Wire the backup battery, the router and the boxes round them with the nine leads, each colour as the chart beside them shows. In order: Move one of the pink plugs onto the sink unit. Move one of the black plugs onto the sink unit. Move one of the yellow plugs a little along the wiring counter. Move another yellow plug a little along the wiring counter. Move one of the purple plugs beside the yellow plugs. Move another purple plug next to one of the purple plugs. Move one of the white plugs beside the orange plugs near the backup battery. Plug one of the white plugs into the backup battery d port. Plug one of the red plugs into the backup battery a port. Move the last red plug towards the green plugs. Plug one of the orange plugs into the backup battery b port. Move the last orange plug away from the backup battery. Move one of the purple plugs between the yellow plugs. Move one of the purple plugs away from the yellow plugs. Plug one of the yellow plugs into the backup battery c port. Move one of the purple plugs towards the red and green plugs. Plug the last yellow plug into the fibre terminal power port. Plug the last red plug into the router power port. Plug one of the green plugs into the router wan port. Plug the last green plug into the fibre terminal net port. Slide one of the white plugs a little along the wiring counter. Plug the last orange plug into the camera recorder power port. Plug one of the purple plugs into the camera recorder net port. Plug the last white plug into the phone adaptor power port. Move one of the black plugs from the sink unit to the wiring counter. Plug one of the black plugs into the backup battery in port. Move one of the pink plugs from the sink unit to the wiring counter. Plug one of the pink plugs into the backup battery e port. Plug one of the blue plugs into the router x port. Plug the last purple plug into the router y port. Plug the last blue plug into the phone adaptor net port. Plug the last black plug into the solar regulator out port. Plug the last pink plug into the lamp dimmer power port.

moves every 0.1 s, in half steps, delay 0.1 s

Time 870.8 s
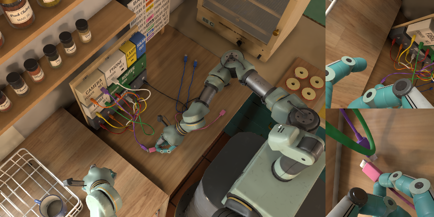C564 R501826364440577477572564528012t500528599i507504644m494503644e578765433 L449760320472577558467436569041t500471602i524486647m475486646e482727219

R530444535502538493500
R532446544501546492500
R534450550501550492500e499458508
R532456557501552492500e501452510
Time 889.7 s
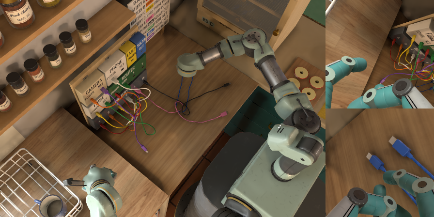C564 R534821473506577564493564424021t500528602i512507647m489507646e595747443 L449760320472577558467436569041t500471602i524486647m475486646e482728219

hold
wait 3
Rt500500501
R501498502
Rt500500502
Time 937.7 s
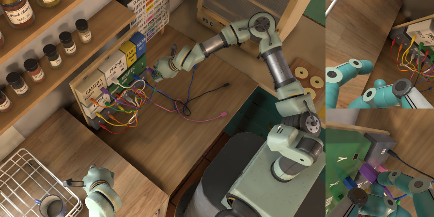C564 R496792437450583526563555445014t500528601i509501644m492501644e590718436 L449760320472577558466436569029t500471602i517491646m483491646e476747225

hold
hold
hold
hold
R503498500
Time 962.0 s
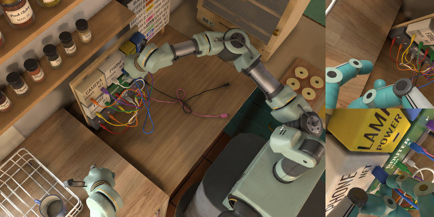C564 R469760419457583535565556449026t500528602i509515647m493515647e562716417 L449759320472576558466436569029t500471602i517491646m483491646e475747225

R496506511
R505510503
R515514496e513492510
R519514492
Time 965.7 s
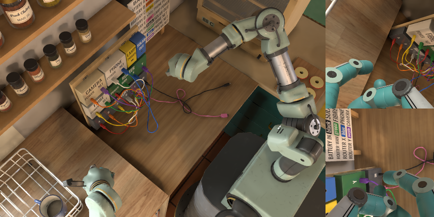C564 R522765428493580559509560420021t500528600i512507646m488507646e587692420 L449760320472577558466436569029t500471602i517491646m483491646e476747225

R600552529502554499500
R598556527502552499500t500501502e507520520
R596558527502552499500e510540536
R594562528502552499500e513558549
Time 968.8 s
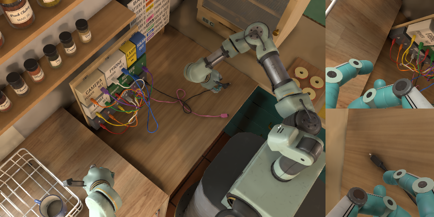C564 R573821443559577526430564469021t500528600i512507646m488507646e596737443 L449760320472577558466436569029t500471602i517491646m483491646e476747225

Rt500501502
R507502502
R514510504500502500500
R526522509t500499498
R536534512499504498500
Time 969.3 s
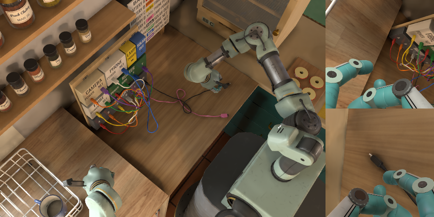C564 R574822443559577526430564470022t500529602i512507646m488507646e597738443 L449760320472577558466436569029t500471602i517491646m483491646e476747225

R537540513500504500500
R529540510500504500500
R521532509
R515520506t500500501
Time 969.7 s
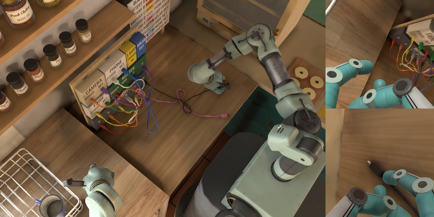C564 R579828445560576525429564471021t500527600i512507646m488507646e600743444 L449759320472577558466436569029t500471602i517491646m483491646e476747225

R511510504
Rt500501502
R506502500t500501502i500501501m500500501
Ri500502502m500501502
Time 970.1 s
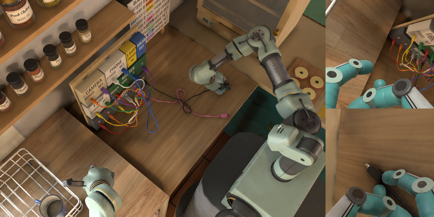C564 R580830446560576525429564471020t500528602i511506646m488506646e601744445 L449760320472577558466436569029t500471602i517491646m483491646e476747225

Rt500500498i501503502m500502502
Ri502504503m499503503
Ri492498498m509497498
Ri485494491m514494492
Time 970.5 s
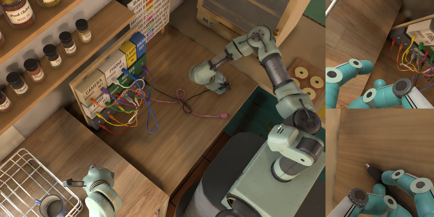C564 R580830446559576525429564471019t500528600i511505647m489505647e601744445 L449760320472577558466436569029t500471602i517491646m483491646e476747225

Ri486494491
Rt500500501i488497493m511497493
Rt500500502i490500496m510501496
Ri491501496
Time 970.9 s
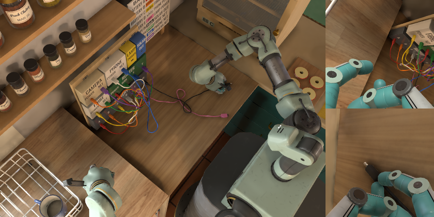C564 R580831446560576525429564471014t500528600i508502645m492501645e601744445 L449760320472577558466436569029t500471602i517491646m483491646e476747225

hold
hold
hold
hold
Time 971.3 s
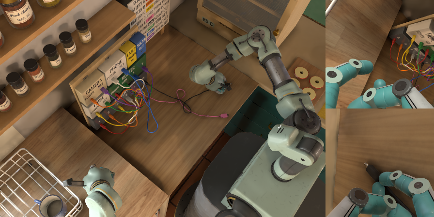C564 R580831446560576525429564471015t500528602i508503645m492503646e601744445 L449759320472577558466436569029t500471602i517491646m483491646e476747225

R503490500
R506480500
R505462503498496501500
R505444506498490501500
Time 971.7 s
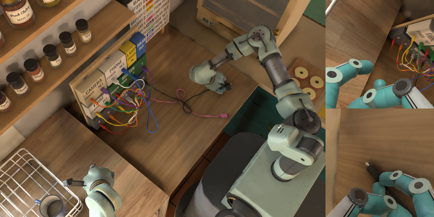C564 R580829446560576525429564471015t500528602i508504645m492503646e602742445 L449760320472577558466436569029t500471602i517491646m483491646e476747225

R505424512498478501500
R503410516500468503500
R498402520498458504500
R494398524498452504500e550452500
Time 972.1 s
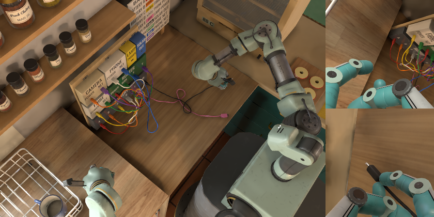C564 R580818448555577531432563462015t500528602i508504645m492503646e607733445 L449760320472577558466436569029t500471602i517491646m483491646e476747225

R489398525495448504500
R487400524497448503500
R481404524497448503500
R475410521498448501500
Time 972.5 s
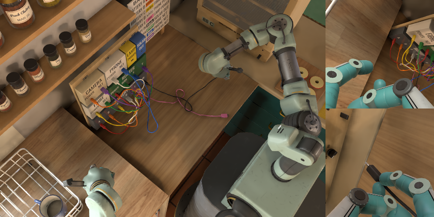C564 R578802452543580543444561443015t500528602i508504645m492503646e616726445 L449759320472577558466436569029t500471602i517491646m483491646e476747225

R469416519498446501500
R466420515498446501500
R462424514500446500500
R457426510500448500500
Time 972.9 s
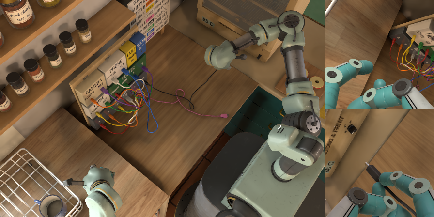C564 R572789456528580553463559429015t500528602i508504645m492503646e622723444 L449759320472577558466436569029t500471602i517491646m483491646e476747225

R452428509500448500500
R450430506500448500500
R446434501500448500500
R443436498500446500500
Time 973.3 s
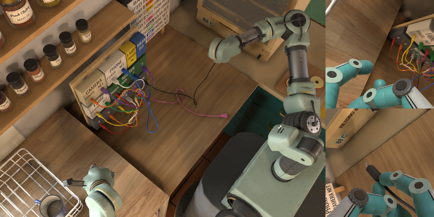C564 R564778457512581558485559421015t500528602i508504645m492503646e624723444 L449759320472577558466436569029t500471602i517491646m483491646e476747225

R438438492498446501500
R434440487498446501500
R429442481498448501500e477512504
R426444474500448500500e466512503
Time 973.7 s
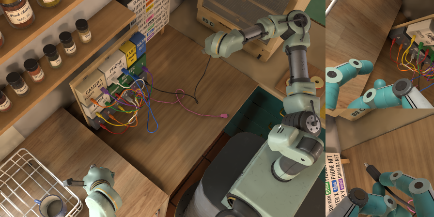C564 R553768456494581558509558419015t500528602i508504645m492503646e623723444 L449759320472577558466436569029t500471602i517491646m483491646e476747225

R419446466501446502500
R415450461501446502500
R411458457501446502500
R410464455500448500500
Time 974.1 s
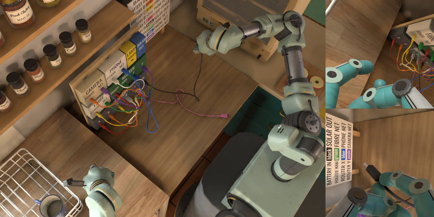C564 R539760451478581554532558425015t500528602i508504645m492503646e616725444 L449760320472577558466436569029t500471602i517491646m483491646e476747225

R407474455500448500500
R404482458498448501500
R397494461500452503500
R391504464500458503500
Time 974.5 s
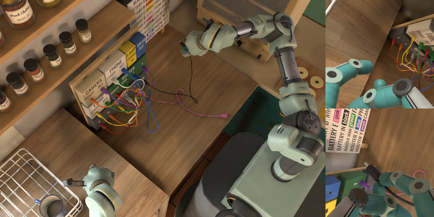C564 R523756444464581545552558437015t500528602i508504645m492503646e606728444 L449760320472577558466436569029t500471602i517491646m483491646e476747225

R389514470503466503500
R393520475503474503500
R406522482503482503500
R424522488
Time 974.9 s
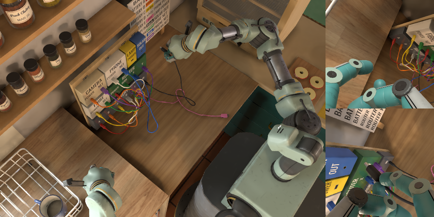C564 R505759439455581538562559448015t500528602i508504645m492503646e592733441 L449760320472577558466436569029t500471602i517491646m483491646e476747225

R447516493501494502500
R468510496500496503500
R485504497
hold
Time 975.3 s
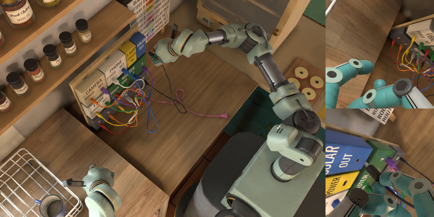C564 R496762437453581536564559451015t500528602i508504645m492503646e587736439 L449760320472577558466436569029t500471602i517491646m483491646e476747225

hold
hold
hold
hold
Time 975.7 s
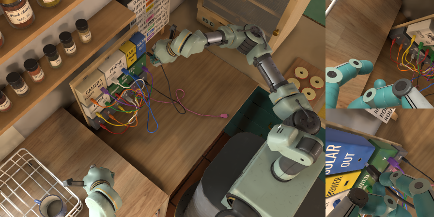C564 R495762437453580536564560451015t500528602i508504645m492503646e586736439 L449759320472577558466436569029t500471602i517491646m483491646e476747225

hold
hold
hold
hold
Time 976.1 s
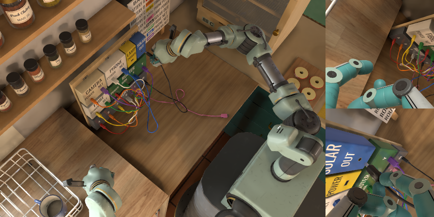C564 R495762437453580536564560451015t500528602i508504645m492503646e586736439 L449760320472577558466436569029t500471602i517491646m483491646e476747225

hold
hold
R500498503501498502500
R495500504503498503500
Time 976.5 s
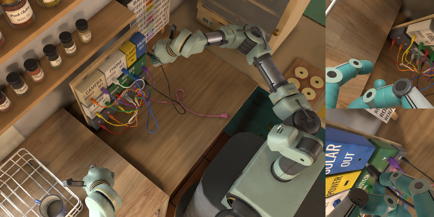C564 R495762437453580536564560451015t500528602i508504645m492503646e586736439 L449760320472577558466436569029t500471602i517491646m483491646e476747225

R491500505504498505500
R491500505505498506500
hold
hold
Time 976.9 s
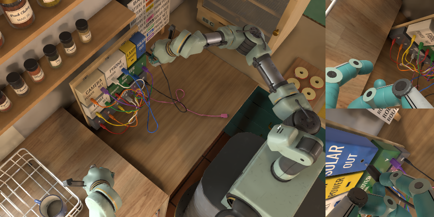C564 R493762438450578537563562453015t500528602i508504645m492503646e586738439 L449760320472577558466436569029t500471602i517491646m483491646e476747225

hold
R503498500
hold
R503498500
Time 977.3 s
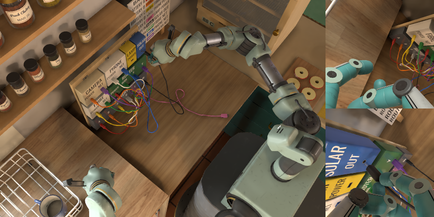C564 R493762438450578538562563454015t500528602i508504645m492503646e586738439 L449760320472577558466436569029t500471602i517491646m483491646e476747225

R501498502
R498500501
R497502503
R494504502
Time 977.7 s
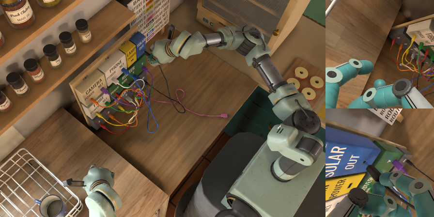C564 R493763438450578538562563454015t500528602i508504645m492503646e585739439 L449760320472577558466436569029t500471602i517491646m483491646e476747225

R494502502500502500500
R495500504
R500496506m508499496
R500496506500500500500
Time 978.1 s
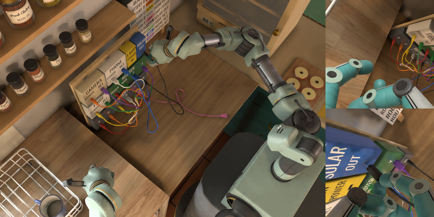C564 R491763439450578538562563453014t500528602i507505645m493504646e584739438 L449759320472577558466436569029t500471602i517491646m483491646e476747225

Rt500500498i492497496
hold
Rt500499498
hold
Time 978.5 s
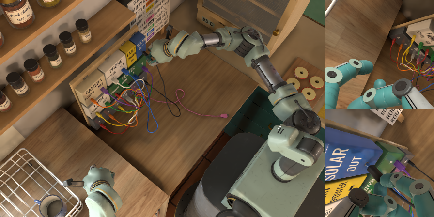C564 R491763439450578538562562453014t500528600i507506645m493505646e584739438 L449759320472577558466436569029t500471602i517491646m483491646e476747225

hold
hold
hold
R501498502
